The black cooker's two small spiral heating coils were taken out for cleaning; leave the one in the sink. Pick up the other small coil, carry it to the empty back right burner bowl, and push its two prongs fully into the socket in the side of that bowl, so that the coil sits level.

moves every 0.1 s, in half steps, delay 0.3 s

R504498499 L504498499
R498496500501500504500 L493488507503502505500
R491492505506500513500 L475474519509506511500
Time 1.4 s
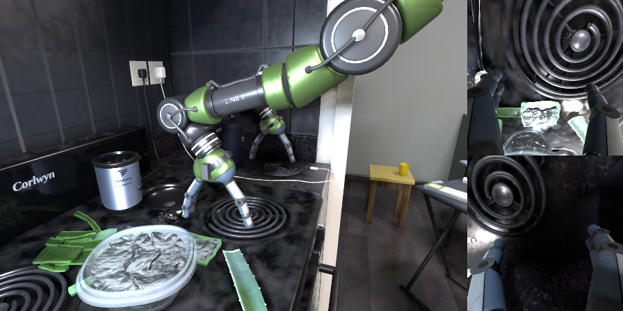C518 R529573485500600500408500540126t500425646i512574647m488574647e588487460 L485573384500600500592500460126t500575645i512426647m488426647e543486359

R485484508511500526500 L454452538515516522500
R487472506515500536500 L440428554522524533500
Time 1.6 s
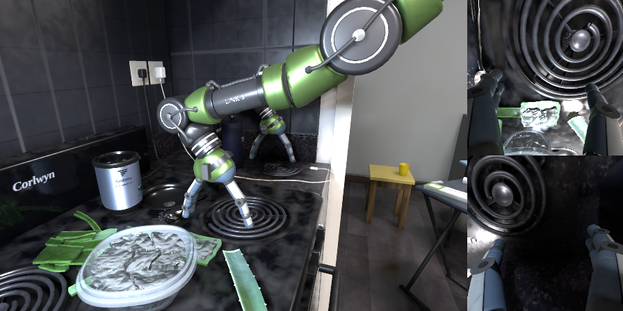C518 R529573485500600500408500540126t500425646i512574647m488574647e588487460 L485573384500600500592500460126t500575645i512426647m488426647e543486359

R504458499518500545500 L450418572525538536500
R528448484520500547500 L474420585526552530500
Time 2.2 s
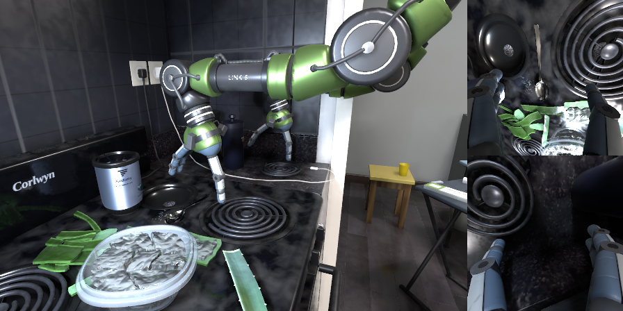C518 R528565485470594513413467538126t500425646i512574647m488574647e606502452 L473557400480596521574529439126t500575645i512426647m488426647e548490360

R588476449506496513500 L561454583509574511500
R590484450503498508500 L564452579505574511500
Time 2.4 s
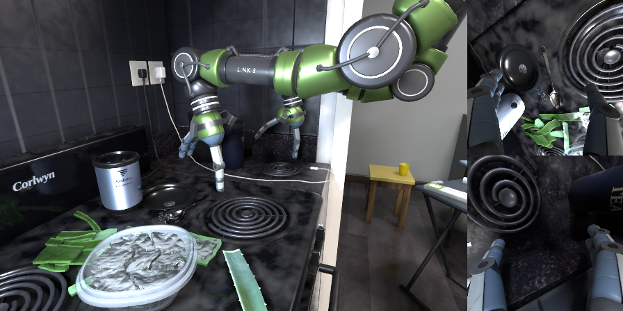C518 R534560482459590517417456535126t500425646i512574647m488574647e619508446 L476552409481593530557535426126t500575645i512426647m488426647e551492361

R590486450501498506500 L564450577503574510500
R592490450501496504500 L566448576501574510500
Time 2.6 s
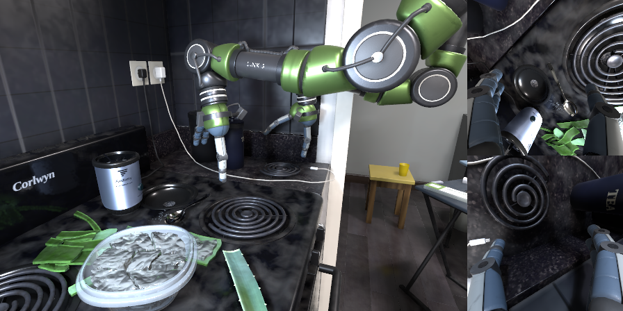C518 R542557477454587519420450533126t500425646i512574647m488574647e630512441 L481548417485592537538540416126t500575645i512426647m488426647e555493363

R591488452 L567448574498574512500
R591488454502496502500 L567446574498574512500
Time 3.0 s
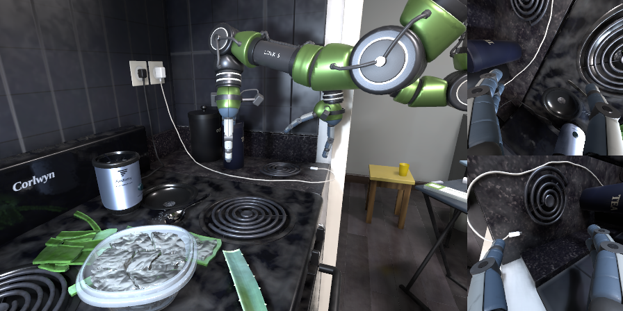C518 R558555468450585519421447531126t500425646i512574647m488574647e649514433 L493539432498591542493542409126t500575645i512426647m488426647e560495368

R592500460497498494500 L568442566490574515500
R592512464497500490500 L568442562490574515500
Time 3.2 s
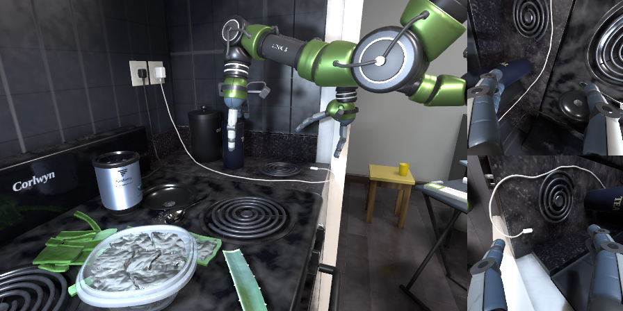C518 R566554464449584519421446529126t500425646i512574647m488574647e657513430 L499534438504591541471540413126t500575645i512426647m488426647e562494371

R591524468496502487500 L569442556488572516500
R591532470494504485500 L570440552485572518500
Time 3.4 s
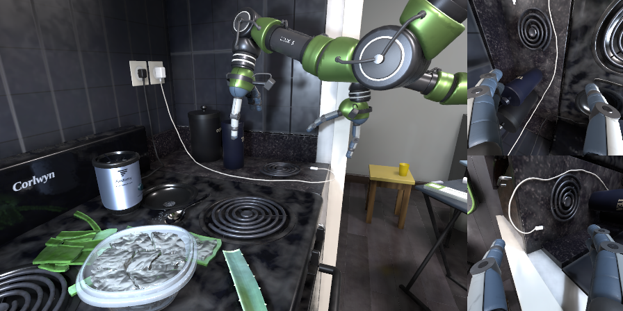C518 R574553461450585518421447529126t500425646i512574647m488574647e666512427 L505529445509592537450537422126t500575645i512426647m488426647e565494375

R589536472492504483500 L568438548483570520500
R589536472493502481500 L569438542483570520500
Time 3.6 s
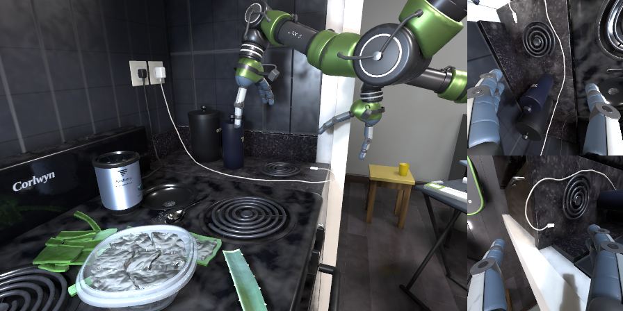C518 R582554458453586517419450529126t500425646i512574647m488574647e673510424 L511524450513594531431531434126t500575645i512426647m488426647e567492378

R589536470493502481500 L568436537481568522500
R591534470493504481500 L566434533481568522500
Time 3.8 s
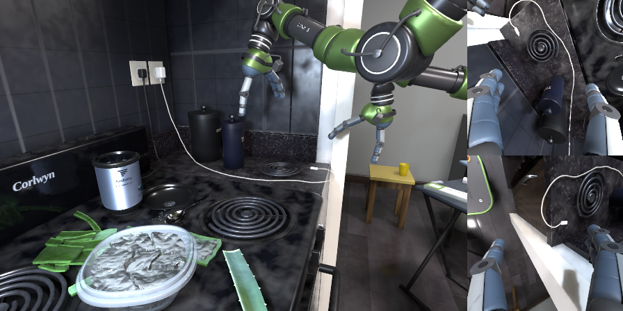C518 R591557455457589516417454532126t500425646i512574647m488574647e679507422 L518519455513596524417523450126t500575645i512426647m488426647e569491382

R581528471494504483500 L559440528481560522500
R566522477496502487500 L548448521483548518500
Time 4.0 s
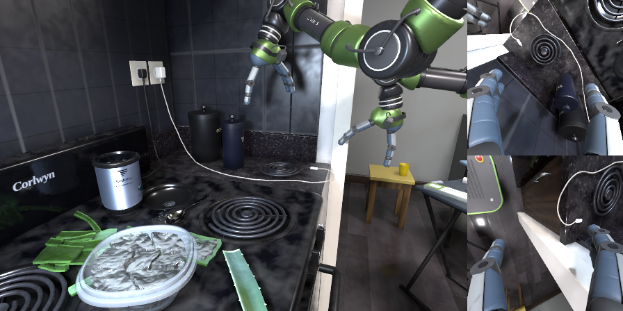C518 R599561453462592514415460533126t500425646i512574647m488574647e684505420 L524513459511598515406515468126t500575645i512426647m488426647e572490386

R541512483497502492500 L531466510488530513500
R519506491 L516482504495516505500
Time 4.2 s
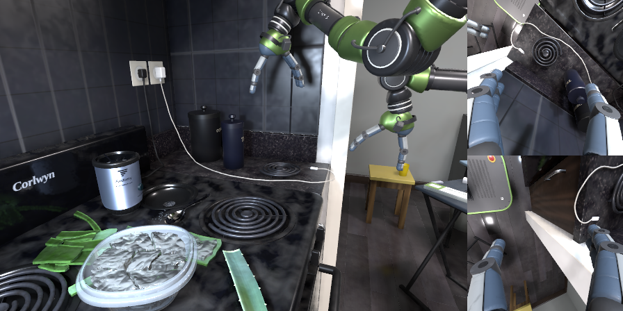C518 R607564450468594512413466535126t500425646i512574647m488574647e688503417 L529507462506600507401507488126t500575645i512426647m488426647e576489389

hold
hold
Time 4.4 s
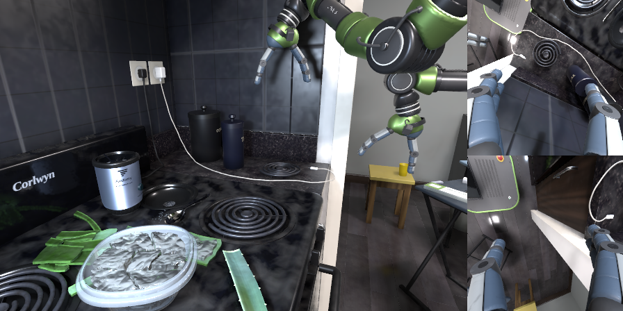C518 R613566448471595511412469536126t500425646i512574647m488574647e692501415 L533503464501600501400501502126t500575645i512426647m488426647e579488392

hold
hold
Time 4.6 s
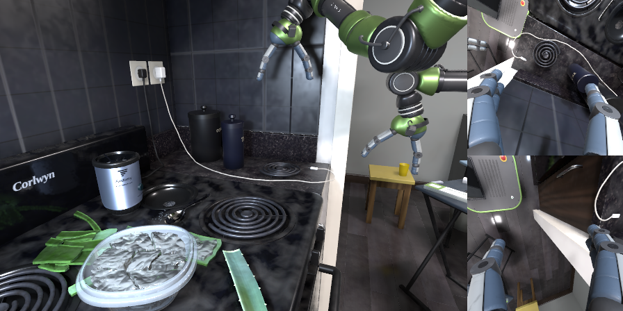C518 R614567448473596511412470537126t500425646i512574647m488574647e693500415 L535502464500600500400500506126t500575645i512426647m488426647e580488393

hold
R503498496 L503498494
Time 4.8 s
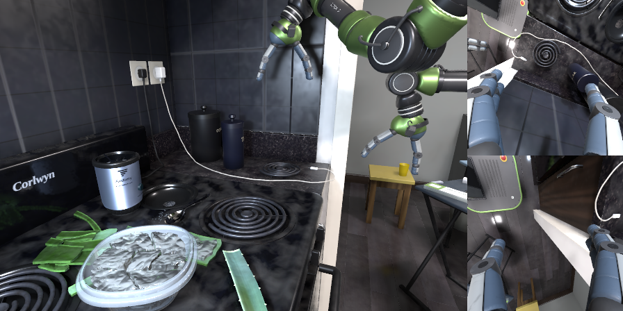C518 R614567448473596511412471537126t500425646i512574647m488574647e693500415 L534502464500600500400500507126t500575645i512426647m488426647e580488393

R503498496 L503496492
R503498494
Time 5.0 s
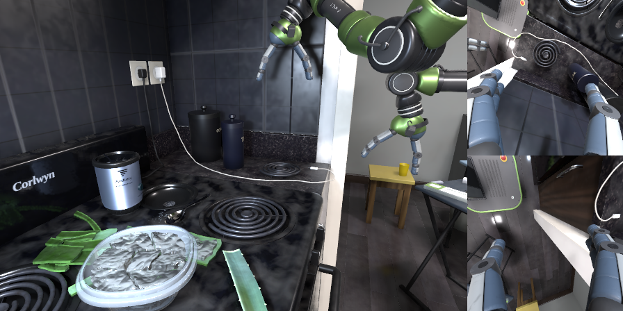C518 R614567448473596511412471537126t500425646i512574647m488574647e693500415 L534502464500600500400500506126t500575645i512426647m488426647e580488393

hold
L503498496
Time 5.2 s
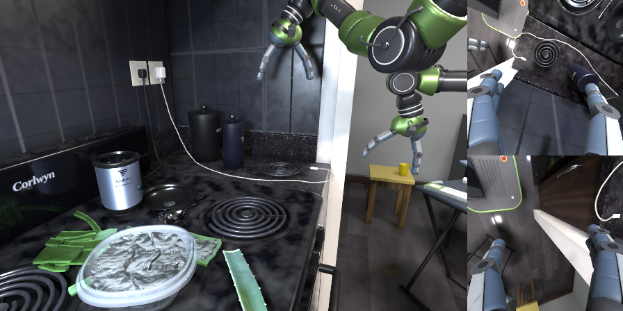C518 R614567448473596511412471537126t500425646i512574647m488574647e693500415 L535502464500600500400500506126t500575645i512426647m488426647e580488392

R500498498
hold
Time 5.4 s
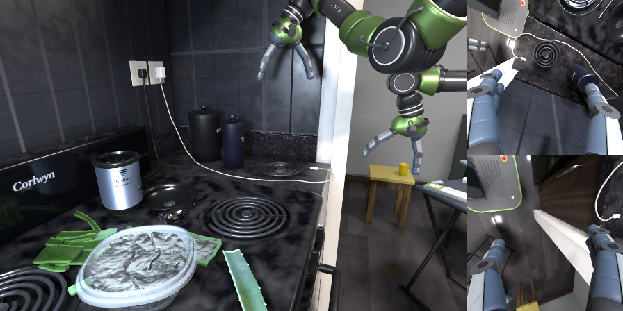C518 R614566447473596511412471537126t500425646i512574647m488574647e693500415 L535502464500600500400500506126t500575645i512426647m488426647e580488392

hold
Lt500504498i500496498m500496498
Lt500513493i500487493m500487493
Lt500522486i500478487m500478487
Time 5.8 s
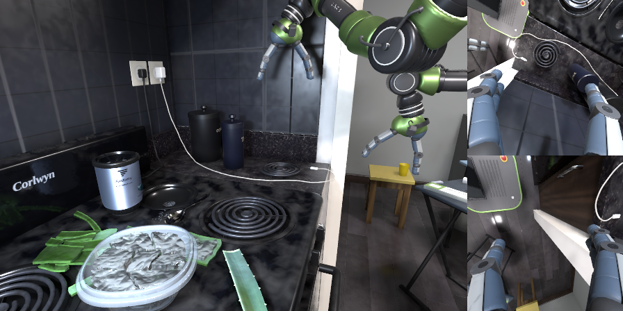C518 R614566447473596511412471537126t500425646i512574647m488574647e693500415 L535502464500600500400500506126t500575645i512426647m488426647e580488392

Lt500524483i500476484m500476484
Li500482487m500482487
hold
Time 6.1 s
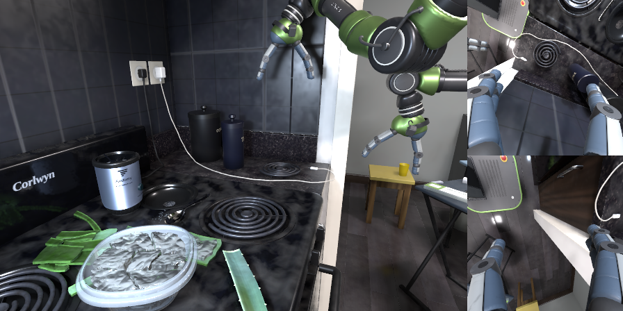C518 R614566447473596511412471537126t500425646i512574647m488574647e693500415 L535502464500600500400500506126t500579644i512423645m488423645e580488392

hold
hold
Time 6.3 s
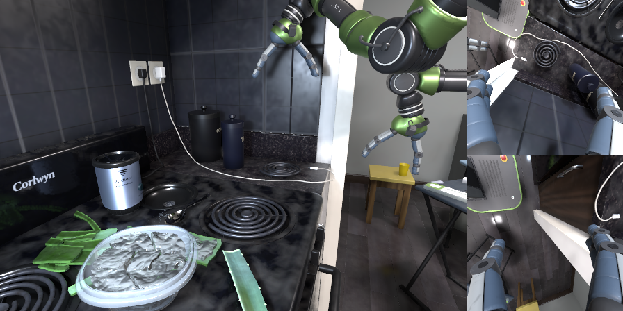C518 R614566447473596511412471537126t500425646i512574647m488574647e693500415 L535502464500600500400500506126t500594634i512408636m488408636e580488392

hold
R502504498 L501504496
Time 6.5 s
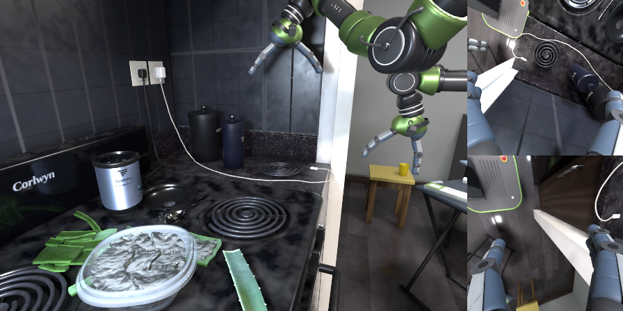C518 R614566447473596511412471537126t500425646i512574647m488574647e693500415 L535502464500600500400500506126t500602628i512399630m488399630e580488392

R502512498e500514500 L501514496e500512502
R501526496e500528500 L501526496e500526502
R501538496e500542502 L502538498e500540502
R500548498e500548502 L502546498e500546502
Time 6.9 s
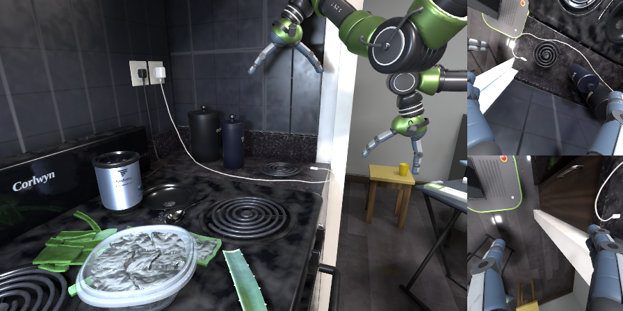C518 R614567447473596511412471537126t500425646i512574647m488574647e693500415 L535502464500600500400500506126t500602627i512399629m488399629e580488392

R500558498e498552500 L502558498e502552498
R500558498e498552500 L501558496e500552498
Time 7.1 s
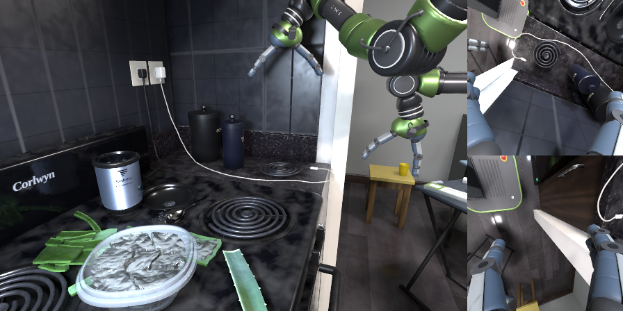C518 R614569447473596511412471537126t500425646i512574647m488574647e693502415 L535504464500600500400500506126t500602627i512399629m488399629e580490392

R501554496e500550500 L501552496e500550500
R503548496e500550500 L501548496e500548500
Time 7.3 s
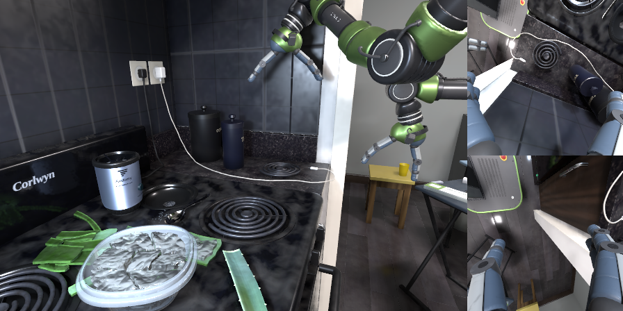C518 R614573447473596511412471537126t500425646i512574647m488574647e693506415 L535508464500600500400500506126t500602627i512399629m488399629e580494392

R502548498e500550500 L501548496e500548502
R502550498e498550500 L503550496e500550500
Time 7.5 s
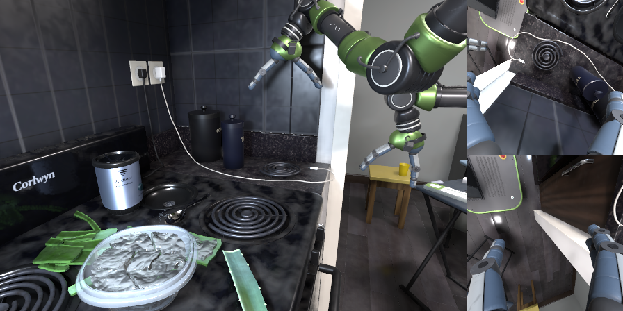C518 R614579447473596511412471537126t500425646i512574647m488574647e693511415 L535514464500600500400500506126t500602627i512399629m488399629e580499392

R500548498e498550500 L502546498e500548502
R500548498e500550502 L502548498e500548502
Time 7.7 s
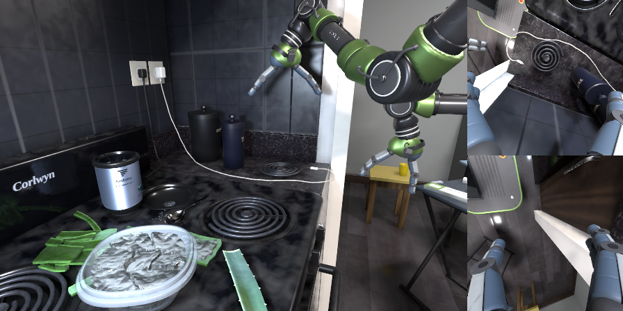C518 R614583447473596511412471537126t500425646i512574647m488574647e693515415 L535518464500600500400500506126t500602627i512399629m488399629e580504392

R500544498e500550500 L500544498e500548502
R500546498e500550500 L501548496e500548502
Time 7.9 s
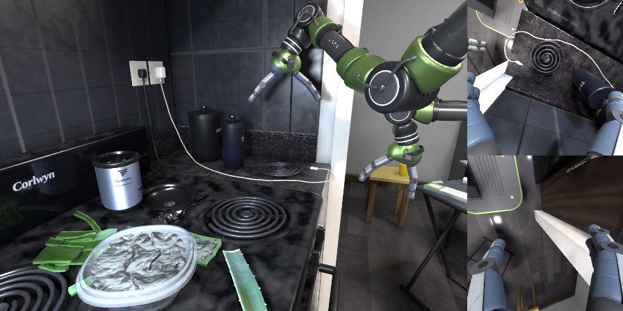C518 R614588447473596511412471537126t500425646i512574647m488574647e693520415 L535523464500600500400500506126t500602627i512399629m488399629e580508392

R502548498e500550500 L501548496e500548500
R503550496e500550500 L501548496e500548500
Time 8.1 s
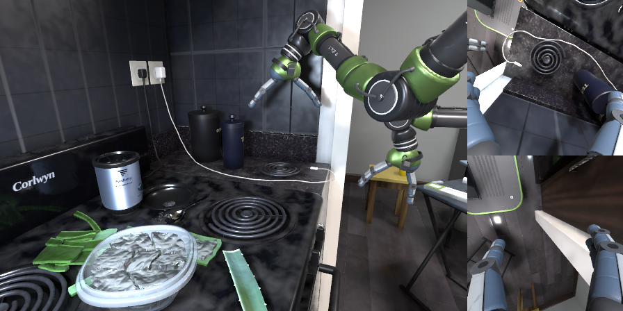C518 R614592447473596511412471537126t500425646i512574647m488574647e693524415 L535528464500600500400500506126t500602627i512399629m488399629e580513392

R503548496e500550500 L501548496e500548502
R500546498e500550502 L501546496e500548502
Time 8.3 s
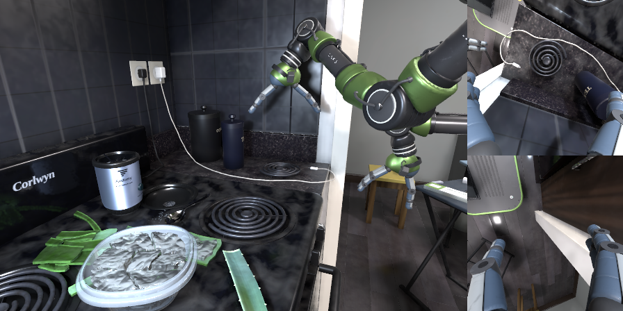C518 R614597447473596511412471537126t500425646i512574647m488574647e693529415 L535532464500600500400500506126t500602627i512399629m488399629e580517392

R500546498e498550502 L502546498e500548502
R500548498e498550502 L502546498e500548502
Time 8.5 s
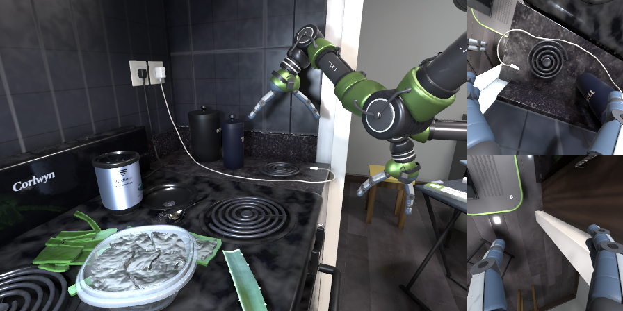C518 R614601447473596511412471537126t500425646i512574647m488574647e693533415 L535537464500600500400500506126t500602627i512399629m488399629e580522392

R500548498e500550500 L502546498e500548502
R500546498e500550500 L501546496e500548502
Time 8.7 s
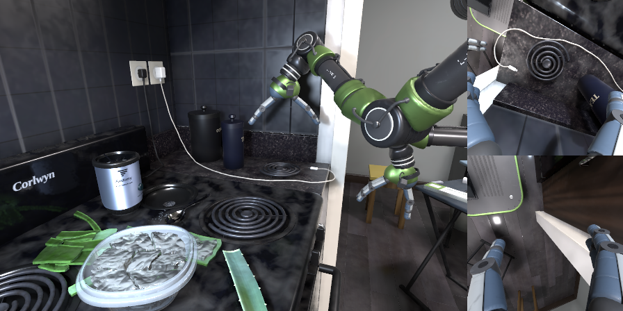C518 R614606447473596511412471537126t500425646i512574647m488574647e693538415 L535541464500600500400500506126t500602627i512399629m488399629e580526392

R500540498e500550500 L501540496e499546504
R500532498e500544500 L501530496e497540506
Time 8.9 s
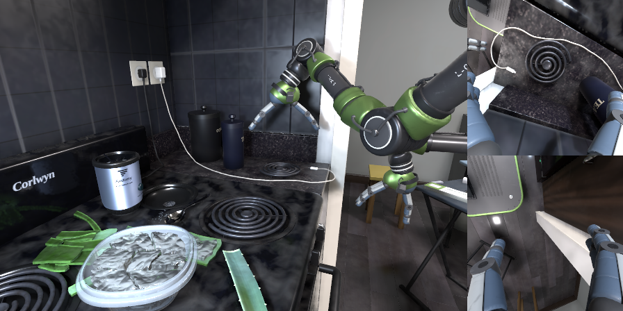C518 R614610447473596511412471537126t500425646i512574647m488574647e693542415 L535545464500600500400500506126t500602627i512399629m488399629e580530392

R502520498e500530500 L500518498e499526506
hold
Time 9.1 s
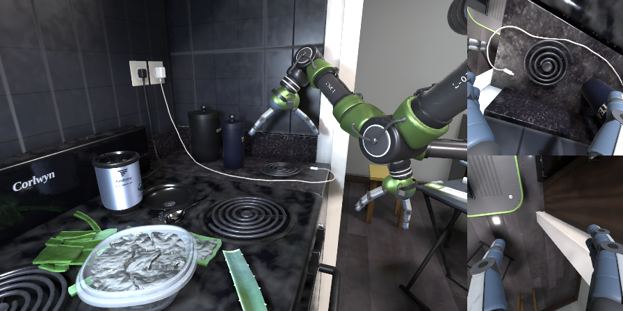C518 R614614447473596511412471537126t500425646i512574647m488574647e693547415 L535550464500600500400500506126t500602627i512399629m488399629e580535392

hold
hold
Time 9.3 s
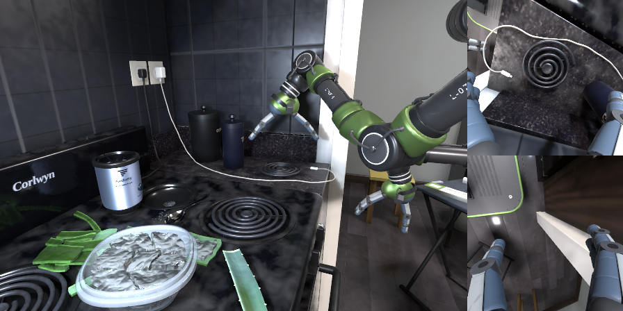C518 R614618447473596511412471537126t500425646i512574647m488574647e693551415 L535553464500600500400500506126t500602627i512399629m488399629e580539392

L501542496500506500500t500496503i500504503m500504503
L498582498500512500500t500487509i500513508m500513508
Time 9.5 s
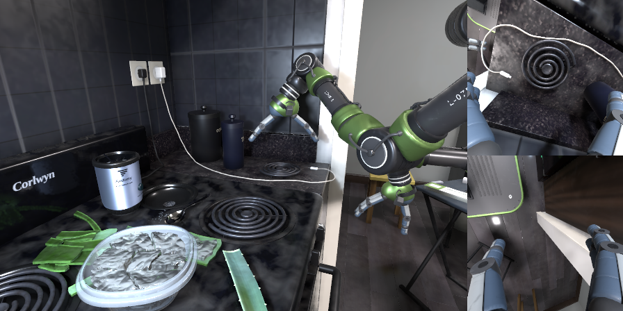C518 R614619447473596511412471537126t500425646i512574647m488574647e693553415 L535554464500600500400500506126t500602627i512399629m488399629e580540392

L498602498500512500500t500487509i500513508m500513508
L498592498500508500500t500488508i500512507m500512507
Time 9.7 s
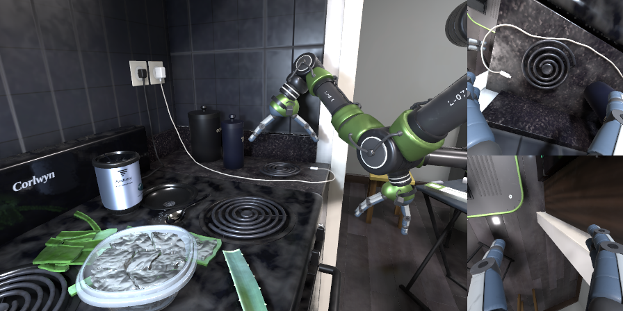C518 R614619447473596511412471537126t500425646i512574647m488574647e693553415 L535554464500600500400500506126t500602627i512399629m488399629e580540392

L500570498t500493505i500510507m500510507
L500550498t500495503i500505503m500505503
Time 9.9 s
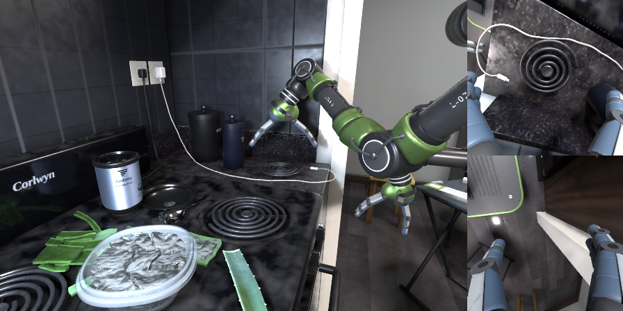C518 R614619447473596511412471537126t500425646i512574647m488574647e693552415 L534560464500600500400500509126t500598630i512402632m488402632e581543390

L502528498t500496503i500504503m500504503
L503512496i500502501m500502501
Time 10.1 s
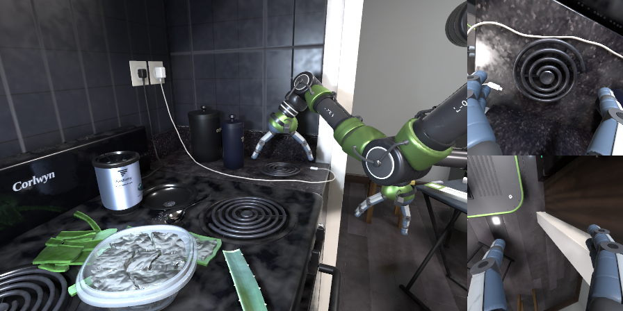C518 R614619447473596511412471537126t500425646i512574647m488574647e693552415 L534569464500600500401500512126t500590636i512411637m488411637e582545387

Lt500487506i500510505m500510505
Lt500497501i500502501m500502501
